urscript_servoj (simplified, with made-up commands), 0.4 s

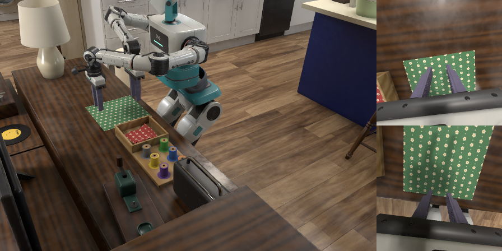R joints 112 -14 -104 79 116 -77 85, 356 145 812, -1 0 -100, 3 -100 0, 40. L joints 98 26 -94 74 97 -92 50, 552 153 813, 0 0 -100, 4 -100 0, 40. Torso joints 199. Base. Camera 955 1580 1659, -45 -70 -55, -85 52 3
right: servoj([1.9610, -0.2473, -1.8107, 1.3762, 2.0244, -1.3387, 1.4871])
right: rq_move(176)
left: servoj([1.7053, 0.4541, -1.6375, 1.2852, 1.6863, -1.6000, 0.8643])
left: rq_move(175)
set_torso([0.199])
set_base([0.000, 0.000, 0.0000])

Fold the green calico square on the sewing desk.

right: servoj([1.9154, -0.2498, -1.8468, 1.3938, 1.9817, -1.2907, 1.5028])
left: servoj([1.6572, 0.4590, -1.6484, 1.2995, 1.6535, -1.5564, 0.8725])
set_base([0.000, 0.000, 0.0002])
